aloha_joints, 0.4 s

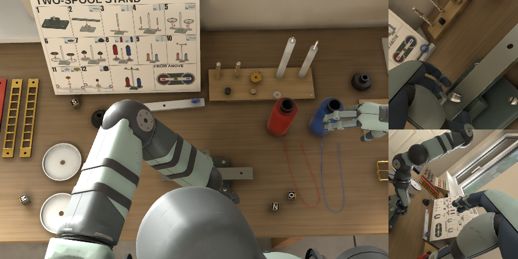R joints 127 91 51 111 44 -47 -128, 381 -281 1073, 8 41 -91, 20 88 42, 81, tips 13 -11 103, 20 89 104, 5 90 105, -9 34 60. L joints 84 -9 40 103 53 51 25, 371 1 795, -2 -7 -100, -100 2 2, 28, tips 13 -11 90, 13 -67 91, 5 -36 62, -8 -34 55. Torso joints 827. Base. Camera 77 30 1935, 35 0 -94, -3 -100 -1
[1.461, -0.163, 0.691, 1.801, 0.929, 0.896, 0.434, 0.34, 0.013, -0.011, 0.090, 0.013, -0.067, 0.091, 0.005, -0.036, 0.062, -0.008, -0.034, 0.055, 2.221, 1.596, 0.883, 1.945, 0.776, -0.821, -2.234, 1.00, 0.013, -0.011, 0.103, 0.020, 0.089, 0.104, 0.005, 0.090, 0.105, -0.009, 0.034, 0.060, 0.827, 0.000, 0.000, 0.000]

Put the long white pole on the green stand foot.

[1.506, -0.151, 0.733, 1.861, 0.995, 0.883, 0.483, 0.34, 0.013, -0.011, 0.090, 0.013, -0.068, 0.091, 0.005, -0.037, 0.062, -0.008, -0.034, 0.054, 2.202, 1.535, 0.860, 1.925, 0.694, -0.777, -2.168, 0.91, 0.013, -0.003, 0.104, 0.020, 0.078, 0.106, 0.005, 0.082, 0.105, -0.009, 0.033, 0.056, 0.827, 0.000, 0.000, 0.000]
